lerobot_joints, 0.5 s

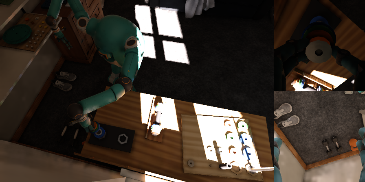R joints 88 147 -77 144 109 -68 -73, 225 -435 190, 0 -1 -100, 0 100 -1, 126, tips 0 -75 146, 12 74 147, -12 74 147. L joints 111 55 -57 50 83 -109 74, 645 307 273, -1 0 -100, -58 -81 1, 33, tips 0 26 145, 12 -24 146, -12 -25 146. Torso joints 402. Base. Camera 686 719 1181, -37 -30 -88, -57 82 -4
{"right_j1.pos": 87.7, "right_j2.pos": 146.6, "right_j3.pos": -76.7, "right_j4.pos": 143.6, "right_j5.pos": 109.3, "right_j6.pos": -68.2, "right_j7.pos": -72.6, "right_grip.pos": 100, "right_thumb_x.pos": 0.0, "right_thumb_y.pos": -74.9, "right_thumb_z.pos": 145.6, "right_index_x.pos": 11.5, "right_index_y.pos": 73.7, "right_index_z.pos": 146.7, "right_middle_x.pos": -11.5, "right_middle_y.pos": 73.7, "right_middle_z.pos": 146.7, "left_j1.pos": 110.6, "left_j2.pos": 55.4, "left_j3.pos": -56.6, "left_j4.pos": 50.4, "left_j5.pos": 83.2, "left_j6.pos": -108.5, "left_j7.pos": 73.9, "left_grip.pos": 26, "left_thumb_x.pos": 0.0, "left_thumb_y.pos": 26.2, "left_thumb_z.pos": 144.7, "left_index_x.pos": 11.5, "left_index_y.pos": -23.9, "left_index_z.pos": 145.7, "left_middle_x.pos": -11.5, "left_middle_y.pos": -24.7, "left_middle_z.pos": 145.9, "t1.pos": 402.3, "forward.pos": 0.0, "left.pos": 0.0, "turn_left.pos": 0.0}

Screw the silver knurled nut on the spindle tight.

{"right_j1.pos": 87.5, "right_j2.pos": 146.3, "right_j3.pos": -77.0, "right_j4.pos": 143.7, "right_j5.pos": 109.0, "right_j6.pos": -68.0, "right_j7.pos": -72.4, "right_grip.pos": 100, "right_thumb_x.pos": 0.0, "right_thumb_y.pos": -74.9, "right_thumb_z.pos": 145.6, "right_index_x.pos": 11.5, "right_index_y.pos": 73.6, "right_index_z.pos": 146.8, "right_middle_x.pos": -11.5, "right_middle_y.pos": 73.6, "right_middle_z.pos": 146.8, "left_j1.pos": 110.7, "left_j2.pos": 55.4, "left_j3.pos": -57.4, "left_j4.pos": 49.9, "left_j5.pos": 84.1, "left_j6.pos": -108.2, "left_j7.pos": 13.5, "left_grip.pos": 15, "left_thumb_x.pos": 0.0, "left_thumb_y.pos": 12.4, "left_thumb_z.pos": 141.1, "left_index_x.pos": 11.5, "left_index_y.pos": -16.4, "left_index_z.pos": 143.7, "left_middle_x.pos": -11.5, "left_middle_y.pos": -15.2, "left_middle_z.pos": 144.1, "t1.pos": 403.4, "forward.pos": 0.0, "left.pos": 0.1, "turn_left.pos": 0.0}
